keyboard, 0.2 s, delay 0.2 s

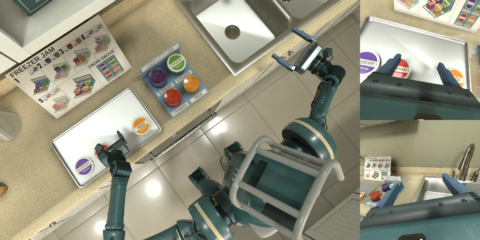R 396 945 441, -78 7 63, 61 -16 78, 110. L -297 1151 95, -41 72 56, 81 0 59, 94. Base. Camera 1239, 0 99 16, 100 0 0

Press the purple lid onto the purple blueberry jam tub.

L> a29 f4 s35
